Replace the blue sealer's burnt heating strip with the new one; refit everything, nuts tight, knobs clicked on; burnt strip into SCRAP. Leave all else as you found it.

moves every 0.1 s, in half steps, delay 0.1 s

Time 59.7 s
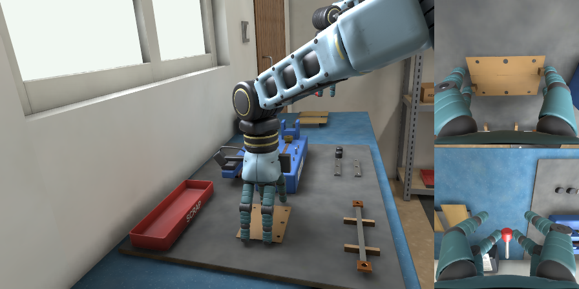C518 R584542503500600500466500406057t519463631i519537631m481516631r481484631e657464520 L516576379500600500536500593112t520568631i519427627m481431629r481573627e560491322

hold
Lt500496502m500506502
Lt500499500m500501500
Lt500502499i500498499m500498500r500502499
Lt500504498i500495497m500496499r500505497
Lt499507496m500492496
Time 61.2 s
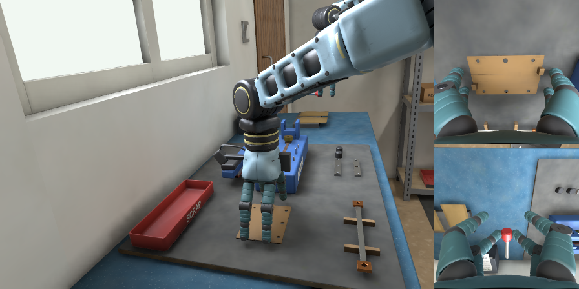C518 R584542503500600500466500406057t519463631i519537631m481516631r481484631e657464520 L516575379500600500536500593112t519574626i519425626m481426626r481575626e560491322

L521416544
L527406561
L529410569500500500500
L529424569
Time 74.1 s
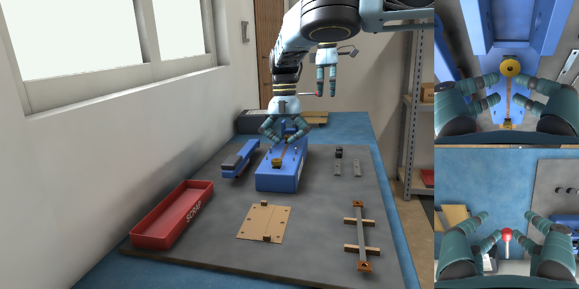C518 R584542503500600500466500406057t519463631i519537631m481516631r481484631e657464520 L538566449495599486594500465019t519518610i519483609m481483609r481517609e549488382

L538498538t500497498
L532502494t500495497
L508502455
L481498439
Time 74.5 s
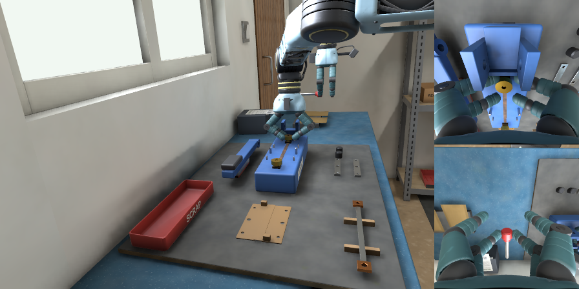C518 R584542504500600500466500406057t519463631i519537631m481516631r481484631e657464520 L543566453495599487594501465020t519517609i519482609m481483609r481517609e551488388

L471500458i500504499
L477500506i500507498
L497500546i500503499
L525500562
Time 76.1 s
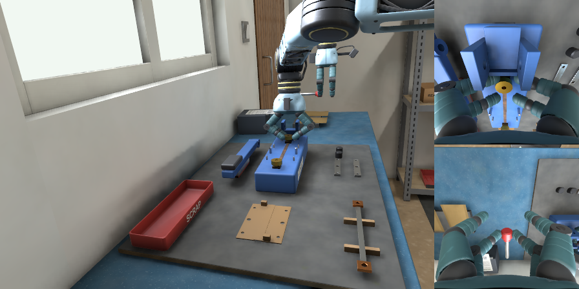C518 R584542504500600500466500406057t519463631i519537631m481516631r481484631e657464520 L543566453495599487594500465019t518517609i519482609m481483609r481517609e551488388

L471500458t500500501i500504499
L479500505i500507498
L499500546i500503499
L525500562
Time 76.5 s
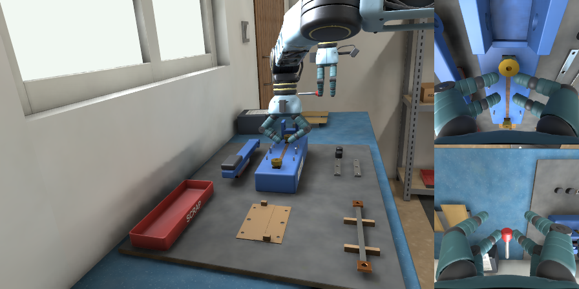C518 R584541503500600500466500406057t519463631i519537631m481516631r481484631e657464520 L538566449495599487594500466018t519517610i519483609m481483609r481517609e549487382

L537500540
L530502495t500495497
L509500454t500498498
L480498437t500500499
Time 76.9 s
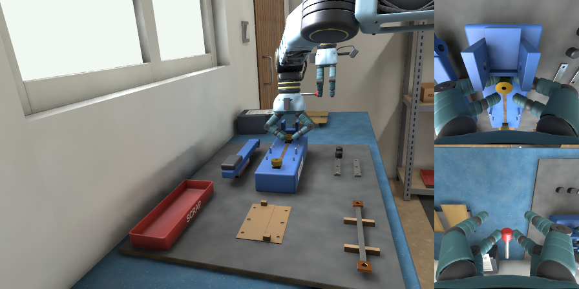C518 R584542504500600500466500406057t519463631i519537631m481516631r481484631e657464520 L543566454495599487594500465018t518517609i519482609m481483609r481517609e551488388

L471500458t500501500
L478500503i500507497
L499498546i500503499
L525500562i500501500
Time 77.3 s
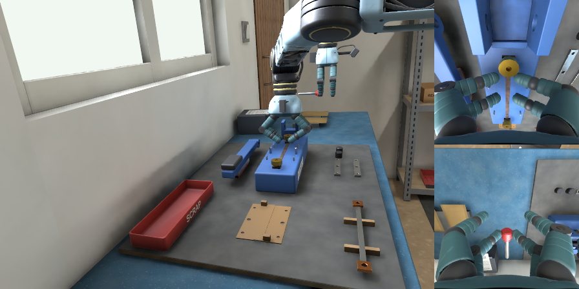C518 R584541503500600500466500406057t519463631i519537631m481516631r481484631e657464520 L538566449495599487594500466019t518518609i519483609m481483609r481517609e549488382

L536500539
L529502493t500495498i500499500
L509500454
L483498438t500499500e484492452
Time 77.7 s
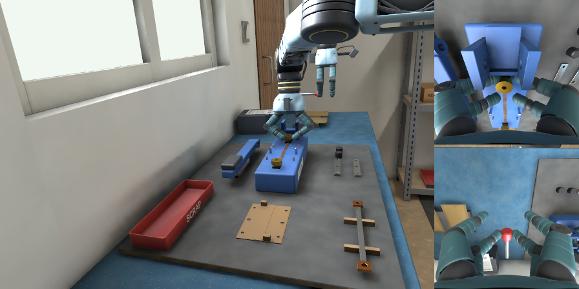C518 R584542504500600500466500406057t519463631i519537631m481516631r481484631e657464520 L543566453495599487594500465020t518517609i519482610m481483609r481517609e550489388

L472500460i500504498
L477498506i500507497
L497498546i500503499
L527502561
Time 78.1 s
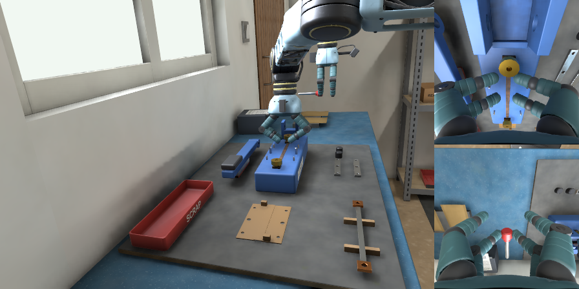C518 R584541503500600500466500406057t519463631i519537631m481516631r481484631e657464520 L538566449495599487594500466019t518517609i519483609m481483609r481517609e549487382

L536500539
L529502491t500497498m500501499
L509500453t500499499m500500499
L483498438
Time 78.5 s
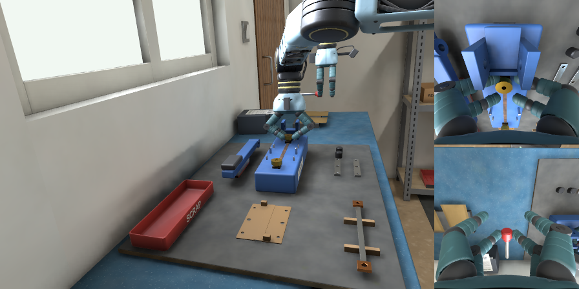C518 R584542504500600500466500406057t519463631i519537631m481516631r481484631e657464520 L543566453495599487594500465020t518517609i519482609m481483609r481517609e551488388

L475500446m500499500
L482500469i500506498
L493500489
Li500501500
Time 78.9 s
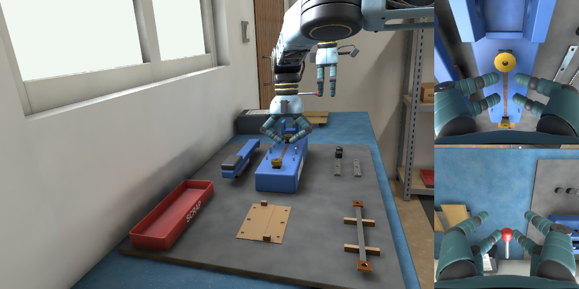C518 R584542503500600500466500406057t519463631i519537631m481516631r481484631e657464520 L539566445495599487594500466018t518517609i519483609m481483609r481517609e548487380

hold
hold
Lt500506500i500494500m500494500r500506500
hold
hold
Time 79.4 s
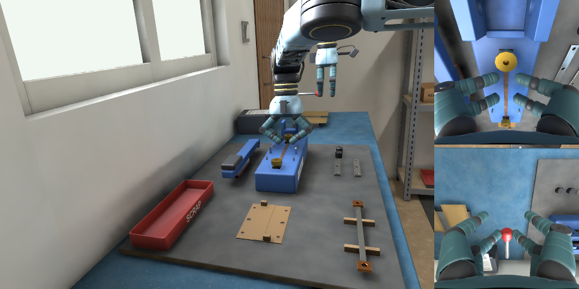C518 R584542503500600500466500406057t519463631i519537631m481516631r481484631e657464520 L539566445495599487594500466023t518520609i519481609m481480609r481519609e548487380

hold
L505500505
L508500517
L512500526
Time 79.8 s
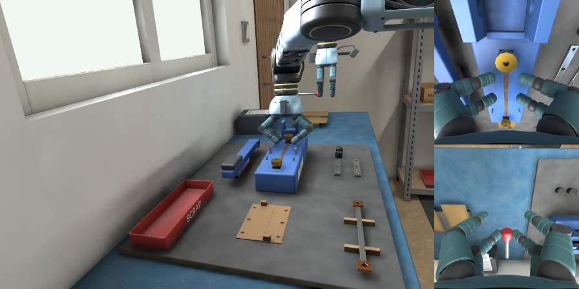C518 R584542503500600500466500406057t519463631i519537631m481516631r481484631e657464520 L539566446495599487594500466030t518523609i519477609m481477609r481523609e548487380

L514500532
L515500527
hold
hold
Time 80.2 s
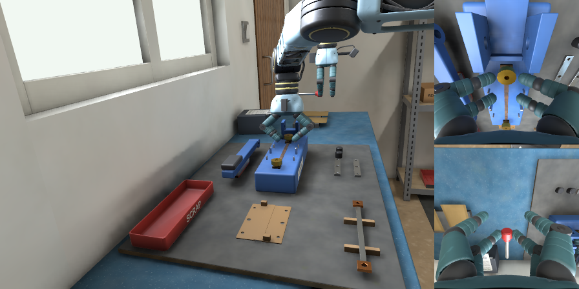C518 R584542503500600500466500406057t519463631i519537631m481516631r481484631e657464520 L541566451495599487594500465030t518523609i519477609m481477609r481523609e549488384

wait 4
L502498500
hold
hold
L502500500
hold
hold
Lt500495500i500505500m500505500r500495500
hold
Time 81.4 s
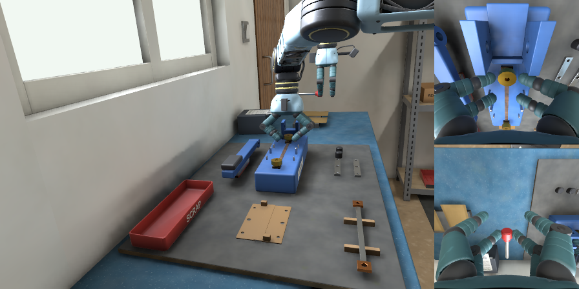C518 R584542503500600500466500406057t519463631i519537631m481516631r481484631e657464520 L541566451495599487594500466030t518523609i519477609m481477609r481523609e550488385

Li500505500m500505500
Lt500499500i500501500
Lt500499499i500503498m500501499r500498499
Lt500497498i500505496m500503497r500496497
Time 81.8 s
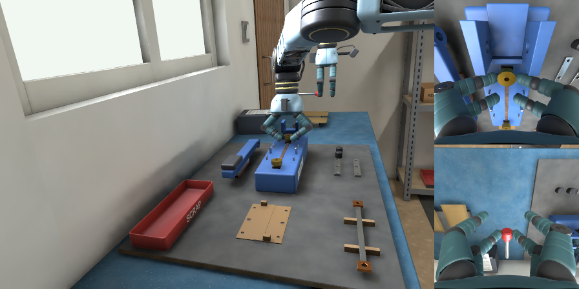C518 R584542503500600500466500406057t519463631i519537631m481516631r481484631e657464520 L541566451495599487594500466022t518519609i519481610m481482609r481518609e550488385

Lt500496498i500507496m500505497r500495497
L504494499t500496498
L504488499t500495498i500507497m500504499r500497499
L504478499
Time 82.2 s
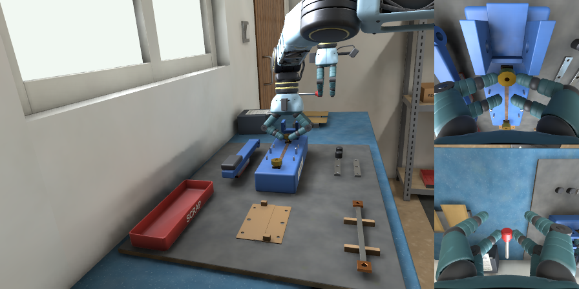C518 R584542503500600500466500406057t519463631i519537631m481516631r481484631e657464520 L541566451495599487594500465020t518519608i519482608m481486606r481514606e550488385

L507472494
L519478467t500497499i500505498m500498501r500501501
L535490434t500498500i500503499m500496502r500503502e487484446
L549504404e484482417
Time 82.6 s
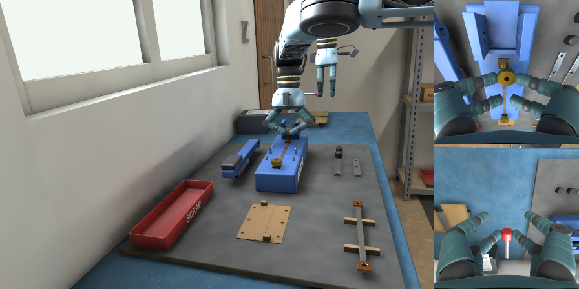C518 R584542504500600500466500406057t519463631i519537631m481516631r481484631e657464520 L542562448495599487594500465020t518518609i519482609m481487606r481513606e549486383

L557510387t500498499i500505498m500499501r500501501
L559514381t500497498i500506497m500501500r500499500
L561518380m500502499r500498499
L560526384t500496497i500507496
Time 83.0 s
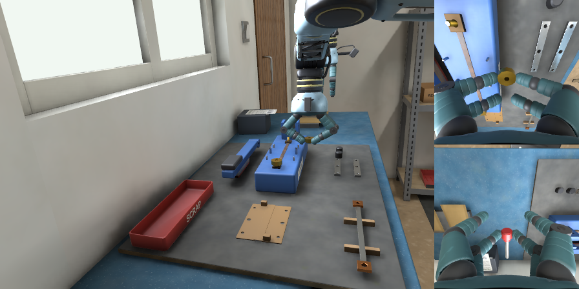C518 R584542503500600500466500406057t519463631i519537631m481516631r481484631e657464520 L551563429494599488594501465021t519518609i519482609m481485607r481514607e547483367

L556538394m500502498r500498498
L542560420
L527580450t500496498
L515578476m500500501r500500501
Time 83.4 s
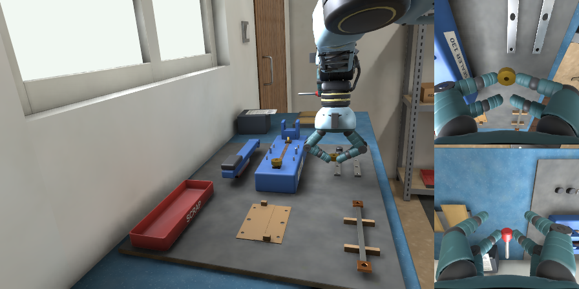C518 R584542503500600500466500406057t519463631i519537631m481516631r481484631e657464520 L559571412495599488594501466020t519518608i519482609m481487606r481512606e547485351

L508562490r500500501
L505534497m500501500
L504514499i500508495r500499499
Li500506496m500500499r500501500
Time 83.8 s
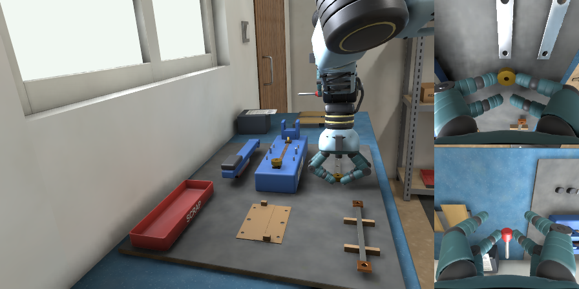C518 R584542503500600500466500406057t519463631i519537631m481516631r481484631e657464520 L560581410495599487594500466020t519518608i519482609m481487606r481512606e547491352

Li500507496r500500499
Li500506497m500499500r500501500
Lt500498499i500504498m500499501
Lt500499500i500501500
Lt500501500i500499500m500499500r500501500
Lt500503500i500497500m500497500r500503500
Lt500505500i500495500m500496500r500505501
Lr500504500
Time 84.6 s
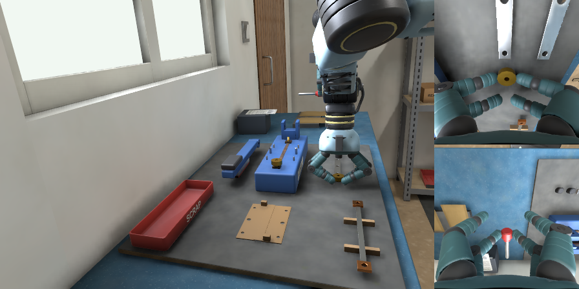C518 R584542503500600500466500406057t519463631i519537631m481516631r481484631e657464520 L560581410495599487594500466024t519520609i519480609m481485606r481515606e547491352

Lt500503500
Li500497500r500501500
hold
L502492501t500501500
L500478500e501488494
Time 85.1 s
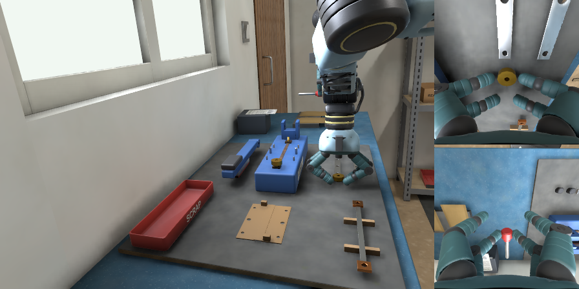C518 R584542503500600500466500406057t519463631i519537631m481516631r481484631e657464520 L560581410495599487594500466031t519523608i519476608m481483606r481518606e547491352

L481456496t500499501i500501501m500497501r500503501e504474483
L457440492m500496502r500504502
L426436485m500495502r500504502
L407440481r500503502
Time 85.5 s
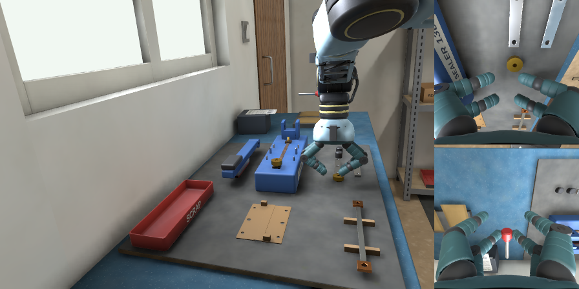C518 R584542503500600500466500406057t519463631i519537631m481516631r481484631e657464520 L556573410495599487594500465030t519523609i519477609m481480607r481520607e548487349

L396444478
L391448477
L390454478m500499501
L396468480r500501500
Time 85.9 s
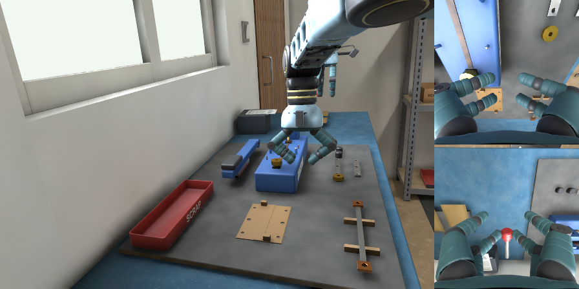C518 R584542503500600500466500406057t519463631i519537631m481516631r481484631e657464520 L537564406496599487594500466030t519523609i519477609m481478608r481522609e550484341

L422506484
L450538490
L478542495
hold
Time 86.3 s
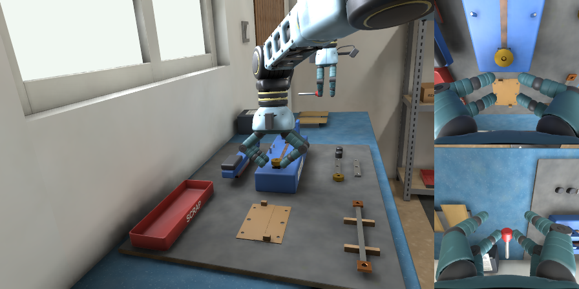C518 R584542503500600500466500406057t519463631i519537631m481516631r481484631e657464520 L524565403496599487594499466030t519523609i519477609m481477609r481523609e550485340

hold
hold
hold
L504502501t500495500i500505500m500505500r500495500
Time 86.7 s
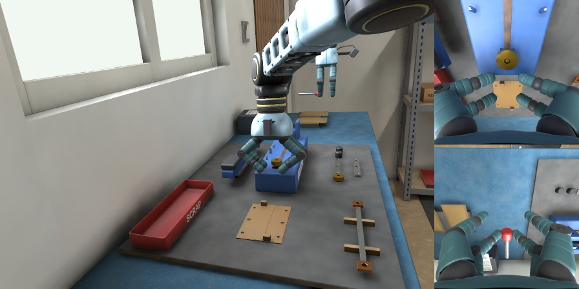C518 R584542503500600500466500406057t519463631i519537631m481516631r481484631e657464520 L523567403495599487594500466030t519523609i519477609m481477609r481523609e550486341

hold
Li500505500m500505500r500495500
L505500505t500498499i500503499m500503499r500497499
L502500526t500495497i500507496m500507496r500493496
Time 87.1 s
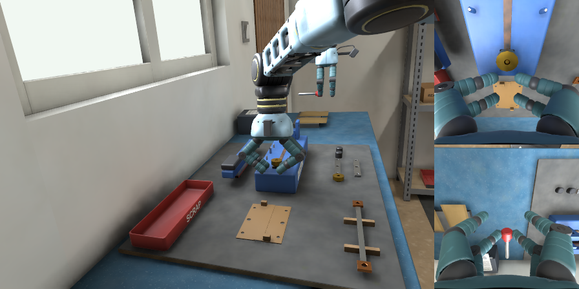C518 R584542503500600500466500406057t519463631i519537631m481516631r481484631e657464520 L523567403495599487594500466020t519518609i519482609m481482609r481518609e550486341

L502500549t500499500i500501500m500501500r500499500
L517498562m500499501e485492565
L536498555t500501501e489496554
L534498521e496494519
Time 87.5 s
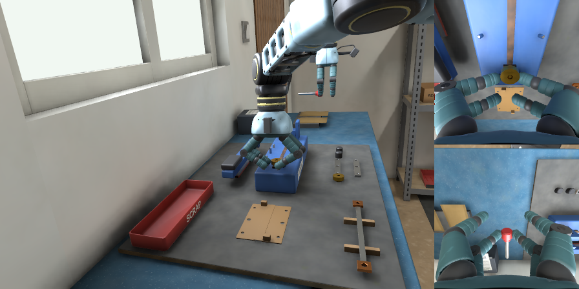C518 R584541503500600500466500406057t519463631i519537631m481516631r481484631e657464520 L525567410495599487594500465021t519521611i519484609m481484608r481516608e548485347

L522500474t500496498e505500478
L494500442t500499499
L474500443
L472502480
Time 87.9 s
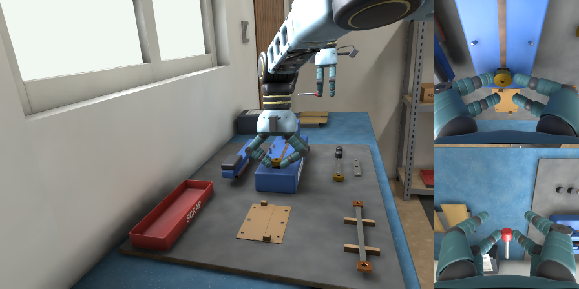C518 R584542504500600500466500406057t519463631i519537631m481516631r481484631e657464520 L526567407495599487594500465023t518517609i519478611m481483609r481517609e549484346

L484498529i500505497
L512498557i500502499
L534500556
L535500518
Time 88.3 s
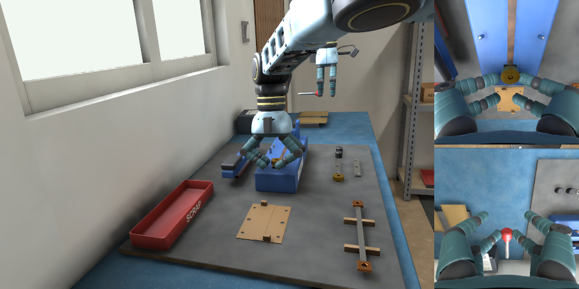C518 R584542503500600500466500406057t519463631i519537631m481516631r481484631e657464520 L525567410495599487594500465022t518521610i519483609m481483609r481517609e548485347

L522500472t500496498
L494498442t500499500i500499500
L474500443
L474502479i500506498
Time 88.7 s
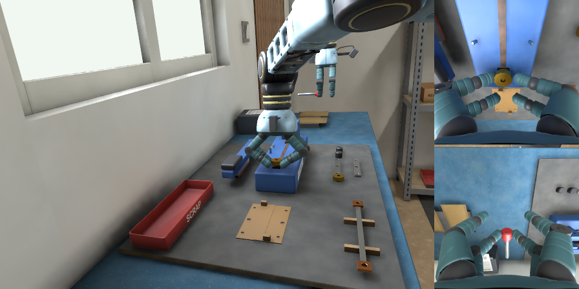C518 R584542504500600500466500406057t519463631i519537631m481516631r481484631e657464520 L526567407495599487594500465023t518517609i519478611m481483609r481517609e549485345

L484500529
L512500559
L534500556
L533500519e496494519
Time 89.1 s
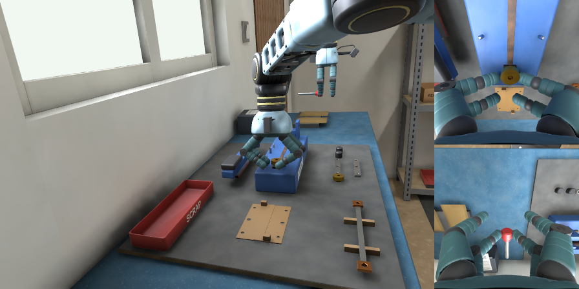C518 R584542503500600500466500406057t519463631i519537631m481516631r481484631e657464520 L525567410495599487594500465022t518521611i519483609m481483609r481517609e548485347

L522500472t500496498
L495498444t500499499i500499500
L474498443
L472500480t500501500i500506497
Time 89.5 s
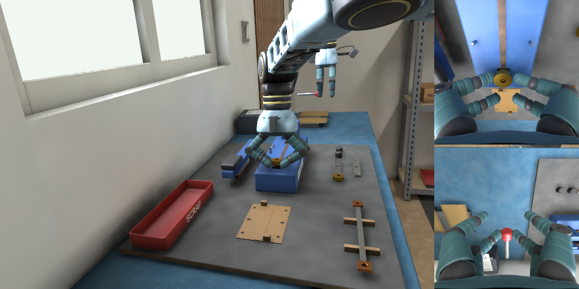C518 R584542504500600500466500406057t519463631i519537631m481516631r481484631e657464520 L525567406495599487594500465022t518517608i519479611m481483609r481517609e549485344

L484500527i500505498
L512500557i500502499
L534500556
L535500518t500495498
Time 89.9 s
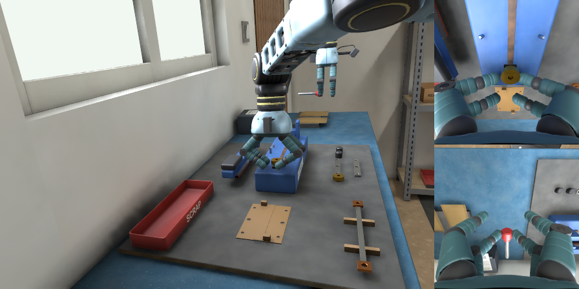C518 R584542503500600500466500406057t519463631i519537631m481516631r481484631e657464520 L525567410495599487594500465023t518522610i519483609m481483609r481517609e548485347

L522500472t500495499
L494498442t500499500
L474498443i500501500
L475502481i500506498
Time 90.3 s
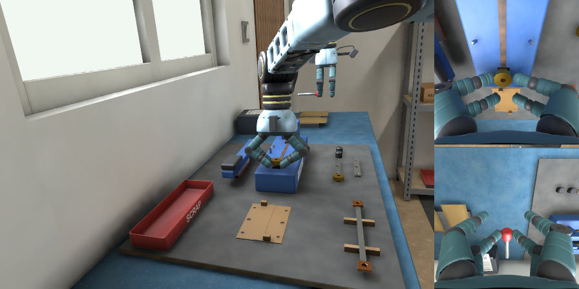C518 R584542504500600500466500406057t519463631i519537631m481516631r481484631e657464520 L526567407495599487594500465023t518517609i519478611m481483609r481517609e549485345

L484500529
L512500559
L534500554e489496554
L535500518t500495498i500499500
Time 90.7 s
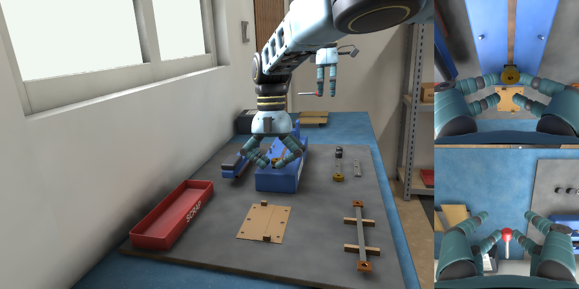C518 R584542503500600500466500406057t519463631i519537631m481516631r481484631e657464520 L525567410495599487594500465022t518521611i519483609m481483609r481517609e548485347

L522500472t500496498
L495498444t500499500
L474498443i500501499
L472500480i500507498
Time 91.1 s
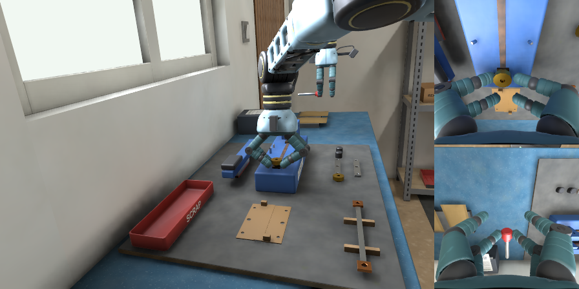C518 R584542504500600500466500406057t519463631i519537631m481516631r481484631e657464520 L526567407495599487594500465024t518517609i519477611m481483609r481517609e549484346

L484500529
L512500559i500502499
L534500556
L533500519
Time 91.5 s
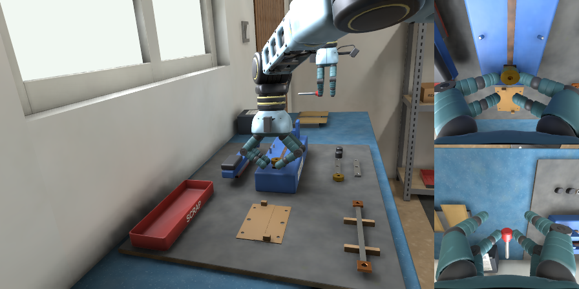C518 R584542503500600500466500406057t519463631i519537631m481516631r481484631e657464520 L525567410495599487594500465022t518521611i519483609m481483609r481517609e548485347

L522500472t500496498
L494500442t500499499e510498458
L474498443i500501500
L474500479
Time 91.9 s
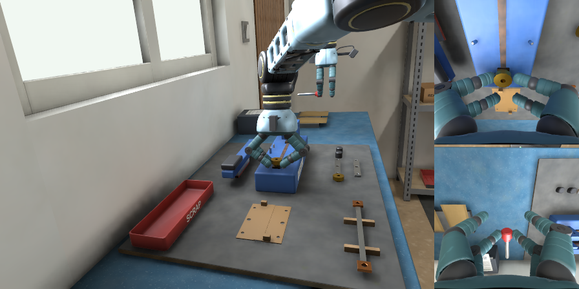C518 R584542504500600500466500406057t519463631i519537631m481516631r481484631e657464520 L526567407495599487594500465023t518517609i519478611m481483609r481517609e549485346

L484498529i500505498
L512500557i500502499
L534500556
L533500519i500500501
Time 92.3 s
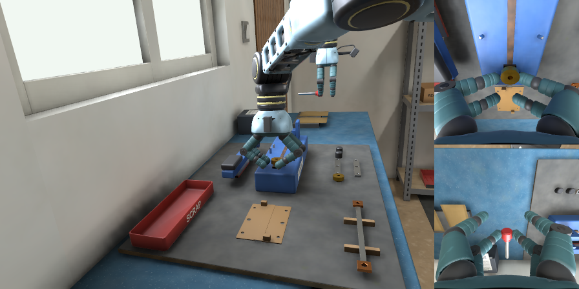C518 R584542503500600500466500406057t519463631i519537631m481516631r481484631e657464520 L525566410495599487594500465022t518521610i519483609m481483609r481517609e548484347

L522502472t500496498
L494500442t500499500
L475500438
L477500454i500506497
